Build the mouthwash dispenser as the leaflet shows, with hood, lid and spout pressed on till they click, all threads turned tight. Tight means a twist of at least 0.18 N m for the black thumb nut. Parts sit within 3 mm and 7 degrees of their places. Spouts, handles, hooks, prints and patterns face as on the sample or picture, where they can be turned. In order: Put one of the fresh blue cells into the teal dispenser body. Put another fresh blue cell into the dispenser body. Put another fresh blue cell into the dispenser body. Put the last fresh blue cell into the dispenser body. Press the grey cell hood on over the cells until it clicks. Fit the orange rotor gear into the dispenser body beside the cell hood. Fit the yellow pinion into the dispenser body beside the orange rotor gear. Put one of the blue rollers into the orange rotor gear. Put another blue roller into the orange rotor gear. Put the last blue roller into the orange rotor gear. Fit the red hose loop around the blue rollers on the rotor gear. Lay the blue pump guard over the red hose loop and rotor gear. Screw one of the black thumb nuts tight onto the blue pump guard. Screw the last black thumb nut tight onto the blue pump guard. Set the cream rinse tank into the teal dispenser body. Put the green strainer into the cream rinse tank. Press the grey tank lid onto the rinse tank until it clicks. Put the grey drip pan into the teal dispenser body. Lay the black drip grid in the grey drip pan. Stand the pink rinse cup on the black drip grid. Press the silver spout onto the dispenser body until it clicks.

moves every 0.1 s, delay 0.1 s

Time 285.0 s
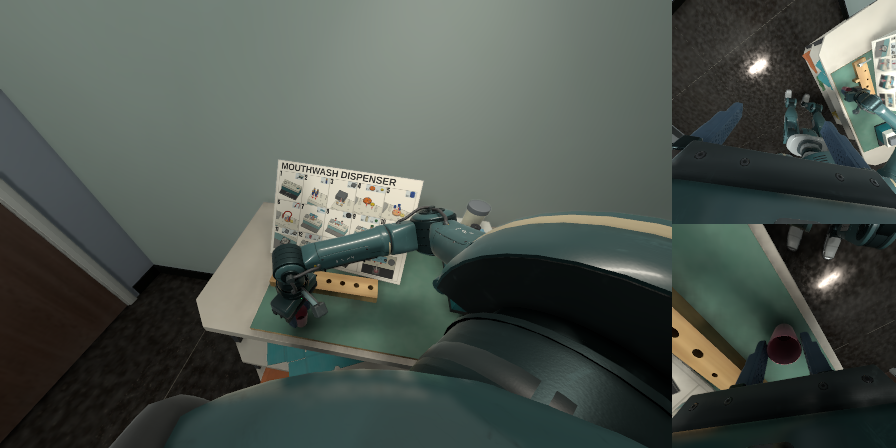C542 R475646317499600500451499413042e549583332 L391507260500600499581501559110e406480192 E465542

R500500500500500500497
hold
R501498500
R507490502500501500500
R516481504500502500500
R530479506500503500500
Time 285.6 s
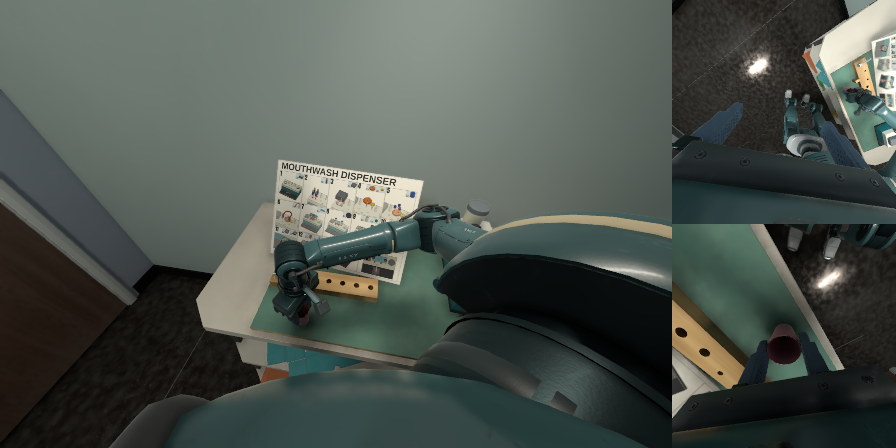C542 R479642318499600500450500414041e553581333 L391507260500600499581501559110e406480192 E465542

R542480508500504500500
R548481509500504500500
R548481509500504500500
R548480509499504499500
R548479509499505499500
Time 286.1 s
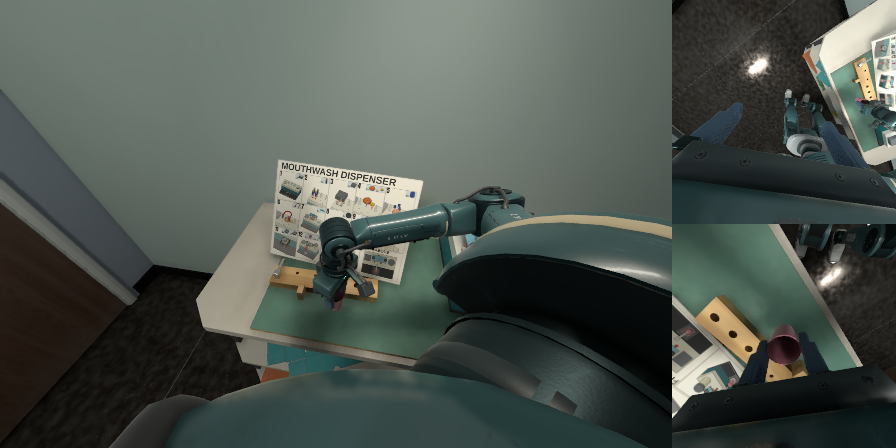C542 R504630323499600500443500418041e579568330 L391507260500600499581501559110e406481192 E465542

R548480509500505500500
R547481509500504500500
R548480510500504499500
R548480510500504499500
R548481510500504500500
